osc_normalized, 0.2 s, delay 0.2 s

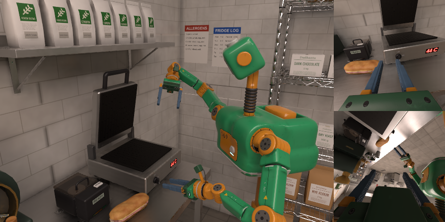R 299 -272 385, 32 72 -62, -95 28 -17, 80. L 353 -62 106, 60 -77 -22, -79 -61 -2, 36. Camera 583 780 687, -24 -92 -29, -97 25 0

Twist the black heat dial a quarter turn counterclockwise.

[0.000, 0.000, 0.000, 0.000, 0.000, 0.000, -1.00, -0.011, -0.150, -0.075, 0.029, 0.042, 0.075, 0.10]
